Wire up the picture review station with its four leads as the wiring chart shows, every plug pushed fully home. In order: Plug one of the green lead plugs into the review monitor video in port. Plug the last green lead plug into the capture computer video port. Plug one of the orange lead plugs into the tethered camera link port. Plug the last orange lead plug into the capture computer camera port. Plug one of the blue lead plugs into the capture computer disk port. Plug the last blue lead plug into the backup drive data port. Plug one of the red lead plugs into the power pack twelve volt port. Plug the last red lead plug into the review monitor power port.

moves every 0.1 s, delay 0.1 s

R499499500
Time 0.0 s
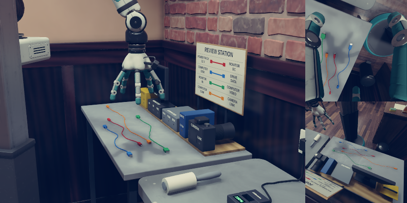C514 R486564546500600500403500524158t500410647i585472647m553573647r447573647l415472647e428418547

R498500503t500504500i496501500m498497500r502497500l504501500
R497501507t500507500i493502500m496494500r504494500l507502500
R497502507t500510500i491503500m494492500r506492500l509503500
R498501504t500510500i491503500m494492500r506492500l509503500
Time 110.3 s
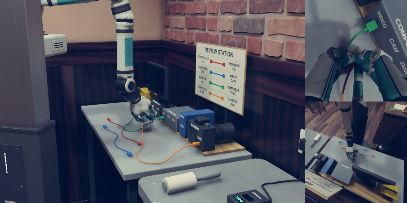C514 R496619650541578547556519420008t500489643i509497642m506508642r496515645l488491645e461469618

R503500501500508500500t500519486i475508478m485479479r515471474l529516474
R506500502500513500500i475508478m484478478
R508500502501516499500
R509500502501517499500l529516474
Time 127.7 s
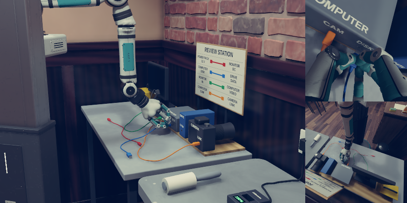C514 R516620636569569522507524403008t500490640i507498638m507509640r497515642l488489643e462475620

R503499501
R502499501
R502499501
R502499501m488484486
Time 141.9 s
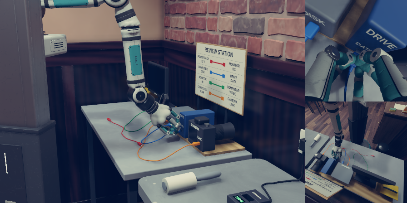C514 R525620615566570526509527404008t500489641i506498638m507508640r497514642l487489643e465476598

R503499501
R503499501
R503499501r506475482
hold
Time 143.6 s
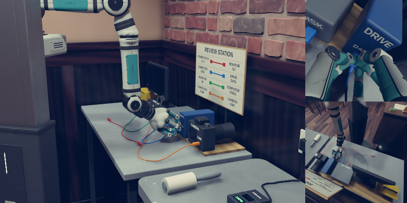C514 R527620615577556530514532406007t500490640i506498638m506508640r497514642l487489642e465484597

hold
Rl520516483
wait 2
R503499501t500505497i493502495m494492494r505488493l511508493
Rt500499500i499500500m500499500r500499500l501500500
R502499501i501500500m500501500r500501500l499500500
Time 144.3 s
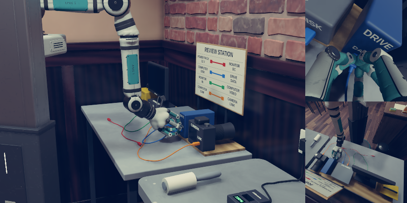C514 R527620616577556530514532406008t500490641i506498638m506508640r497514642l488488642e465484597

Rm500501500
R498500500t500500499i500500499m500500499r500499499l500501499
R497499499i500500499m500500499r500499499l500501499
R496499499t500495501i505498501m503504501r496503500l495500501
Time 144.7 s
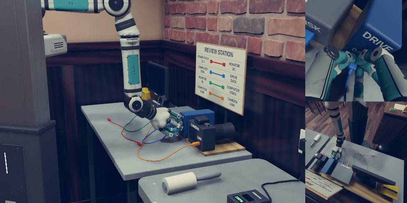C514 R528620616577555530514532406013t500487641i508497639m508510641r496517643l486487643e465484597

R496499499t500488503i514496504m507510503r491507501l488500502
R495498498t500484504i518494506m509513504r489510502l482501503
R494497498t500487504i516495506m508511504r489507503l487501503
R493496498t500492503i511497504m505508503l494502502
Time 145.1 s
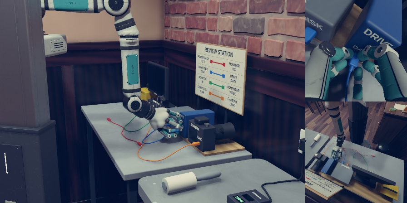C514 R527620615577555530514532406033t500476644i520494642m514519644r488523644l475488645e465484596

R491494497t500496501i506498502
R488492496
R486491496t500499500m501501500r499501500
R491493497i501500500
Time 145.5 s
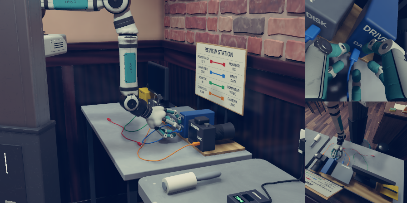C514 R523618614577556530514532406048t500468646i530490646m519526647r482526646l469490647e465481595

hold
R499499500
hold
R497498500t500502500i499500500m499499500r500499500l502501500
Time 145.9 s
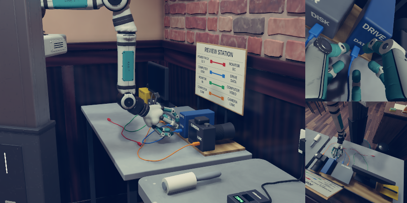C514 R521616613577555530514532406050t500467647i531490646m519526647r481527646l469490647e465480594

R488491497t500505500i496501500m497496500r502496500l505502500
R479484496500499500500
R475485504498493500500i496501500r502496500l503501500
R474491514497487501500t500507497i491503496m494492496r506492496l510503496
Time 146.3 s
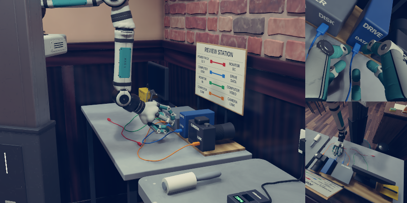C514 R513611613576556533518531407041t500472646i527491646m517523647r483523646l473491647e464474593

R474495521496483501500t500501500i499500500m500499500r501500500l501500500
R474497524496482501500t500499501m501501501r500501501l498500501
R474498525496482501500l496499502
R474497525496481501500r499501501
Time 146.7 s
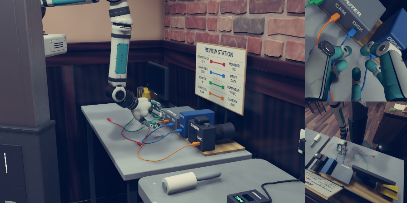C514 R502610624564560548541525412038t500473647i526491646m516522646r484522646l475492647e464471594

R475497524497481501500
R475497524497481501500
R475497525496482501500
R475497525496482501500
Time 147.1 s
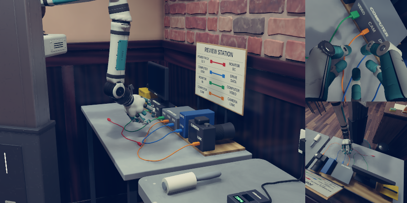C514 R490609635548564560564521426039t500473647i526491646m516522647r484522647l474492647e463467597

R475498525496481501500
R474499525496481501500
R475500525496482501500
R475501525496482501500
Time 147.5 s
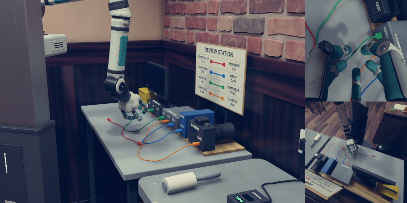C514 R479609646530568567582518445039t500473647i526491646m516522647r484522647l474492647e462464604

R475503525496482501500
R475504525496482501500
R475505525497482501500
R475505525496481501500
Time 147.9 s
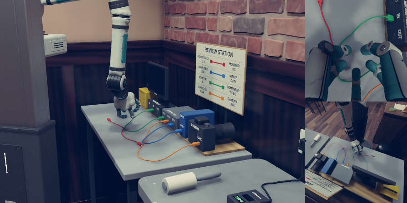C514 R468611657510573568593516468039t500473647i526491646m516522647r484522647l474492647e460464614

R475504524496481501500
R475504525496482501500
R475505525496482502500
R475504525496482501500
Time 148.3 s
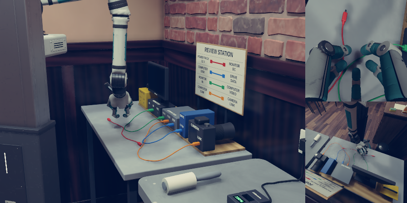C514 R458613667493577564598516491039t500473647i526491646m516522647r484522647l474492647e458464623

R477503523497484501500
R480503520497486501500
R484503514497489501500
R489501509498492500500
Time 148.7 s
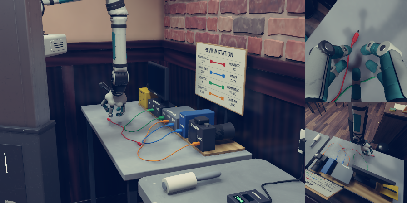C514 R448616676478580556597518513039t500473647i526491646m516522647r484522647l474492647e454464635

R494500504500496500500
R499499501
hold
hold
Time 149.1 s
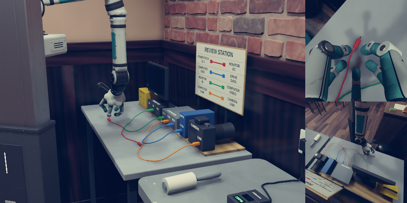C514 R446616678475580554597518518039t500473647i526491646m516522647r484522647l474492647e452465638

R496505508
R492510516
R490513518500499500500
R491513517
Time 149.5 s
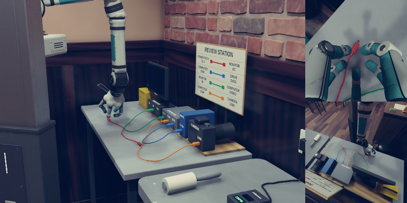C514 R444620684474580554596519519039t500473647i526491646m516522647r484522647l474492647e450469644

R493511513
R494509509
R495509507
R496509507t500502500i499500500m499499500r501499500l502501500
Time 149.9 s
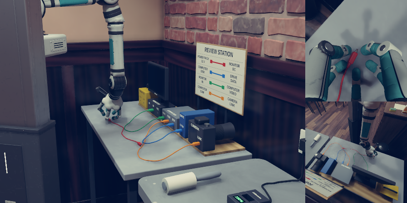C514 R441625689474580554596519519039t500473647i526491646m516522647r484522647l474492647e448474648

R498506504t500506500i496502500m497496500r503496500l505502500
R499503500t500509500i493503500m495493500r505493500l508503500
R500501499t500505500i490503500m494491500r506491500l505501500
R500501499t500506500i496501500m497495500r503495500l506502500
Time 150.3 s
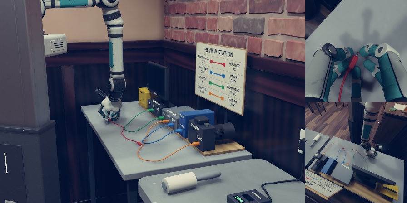C514 R441627690474580554596519519025t500480647i520494647m512516647r488517647l480493647e448476649

R499501500i495501500m497496499r499500499l500501499
Rt500503498i497501498m497497497r502495497l504503497
R499498500t500507495i489504494m492490493r507488493l512506493
R499494499t500513491i481506487m488484487r513480487l521508487
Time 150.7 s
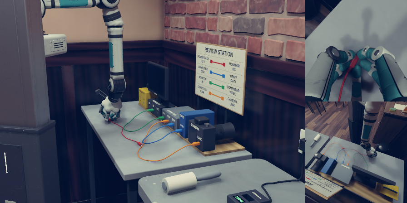C514 R441627690474580554596519519014t500486645i514495644m507510644r492515646l484492645e448476649

R499490498t500515490i479507484m487482484r514477482l524511483
R498488497i483506487m490485487
R496484496t500510493m490486488r510480484
R496481496t500510494i484506489r510480485
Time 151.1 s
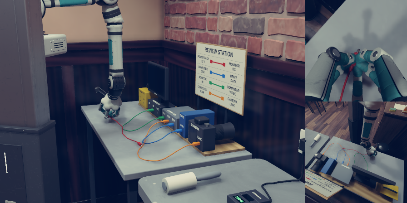C514 R440622689474580554597518519005t500490642i509496641m505506641r496512644l488491644e447471649

R497488497
R498496498t500507496i488505492m492489492r508483488l516511488
Rt500504497i491503494m494493494r505486491l513509491
hold
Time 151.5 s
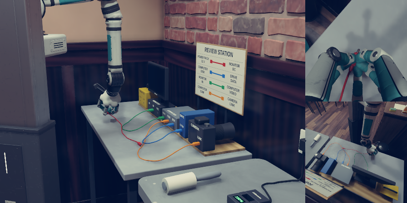C514 R439619688474580554596518519005t500490642i509496642m505506641r495513644l488491644e447468648

R499499501t500507496i488505492m492490492r508483489l516511489
R494499509501504500500t500511493i483506487m490486488r511479484l520512484
R489500518501508500500m489485487r511478483l521513484
R482500528501512500500t500511493i482506487l521513483
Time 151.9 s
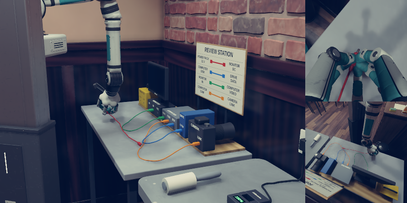C514 R437619693477580556597519513004t500490642i509496642m505506641r496512644l488491644e444468652

R478500535501516499500
R476500538501518499500t500512491i481507485m488484485r512477481l523513481
R475500540502518499500t500514490i478508482m486481482r514475478l526515478
R475500540502518499500t500517488i475509478m484479478r515472474l529516474
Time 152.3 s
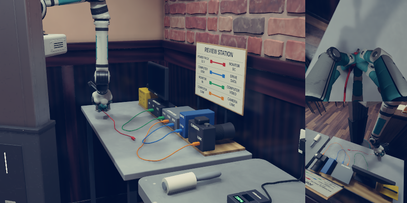C514 R428620710493579561598518489004t500491641i509496642m505506641r496512644l488491644e429469667

R475501540502518499500t500518486i474509476m483478476r516471472l530516472
R475500541502518499500
R475500542502519499500
R476500542502519499500
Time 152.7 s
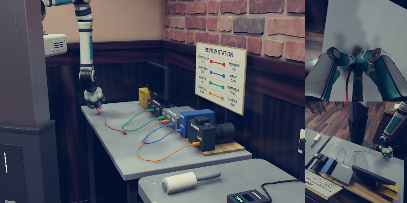C514 R417620728511577563591517463003t500491641i509497641m505506641r497512644l489491644e407471679

R477500540502518499500
R485499534502518499500t500517487
R497498527502519499500
R515497516502519499500
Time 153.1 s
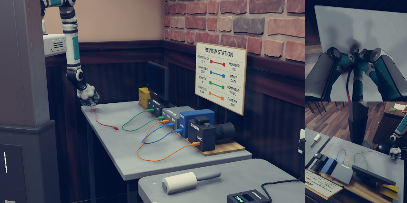C514 R412621744529575559578518439003t500491641i509497641m505506641r497512644l489491644e390474684

R530497506502518499500
R541496500502518500500t500515489i476508480m485480480r514474476l527515476
R545495497501518500500t500516488i475509478m484479478r514473474l528516474
R547495496501518499500t500515489i476508480m485480480r514473476l527515476
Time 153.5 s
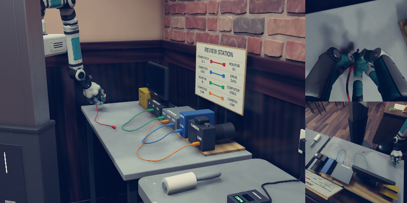C514 R428619745544574550558519421003t500491641i509497641m505506641r497512644l489491644e394475684

R547496495502518499500t500516488i475509478m484479478r515473474l528516474
R547496496502519499500t500517486i474509476m483478476r515472472l529516472
R548495496501519499500
R547495495501518499500t500517487
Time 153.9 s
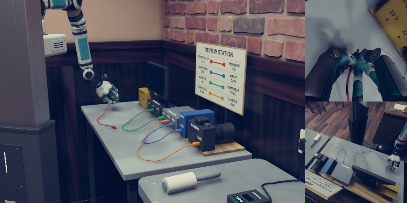C514 R449618743558573538534520408003t500492641i509497641m505506641r497512643l489491644e402478682

R547496496502518499500
R545499497502517499500
R541503498501516499500
R532504499501513499500
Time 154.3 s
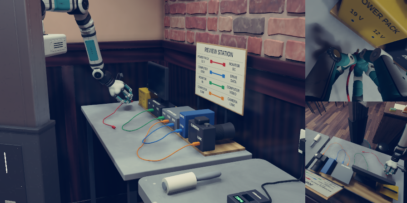C514 R467618742565571525513522403003t500492641i509497641m505506641r497512643l489491644e408482681

R523505499501510499500
R512503499t500515489i476508480m485480480r514474476l527515476
Rt500510494i483506487m489485487r510479484l521513484
Rm489486487
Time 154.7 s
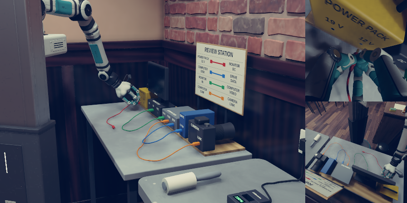C514 R476620742569571517501523403003t500491641i509496642m505506641r497512644l489491644e411490680

hold
Rt500510493r510479483l521513483
hold
R501498499
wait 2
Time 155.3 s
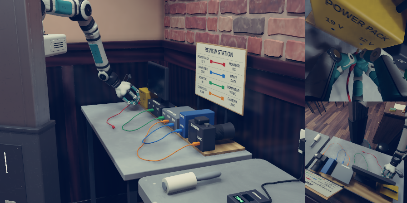C514 R476619742569570518501523403004t500491642i509496642m505506641r496512644l488491644e411489680

hold
R501500498
R503500498500499499500
R505501499500498499500
R505501499
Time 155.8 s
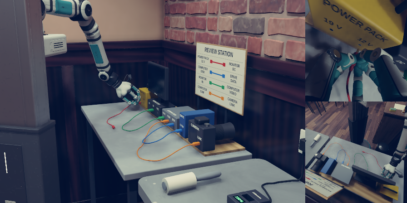C514 R477620742569570518503523403004t500491642i509496642m505506641r496512644l488491644e412490679

R505500500
R504499500
R503499500
R502499500
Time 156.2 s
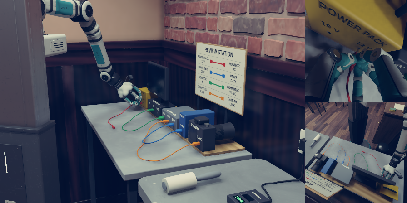C514 R479620742569570519503523403004t500491642i509496642m505506641r496512644l488491644e413491679

R503499500
R503499499
R503499500t500511492i481507485m488484485r511477481l523513481
R503499500t500514490i478508482m486482482r513475478l526514478
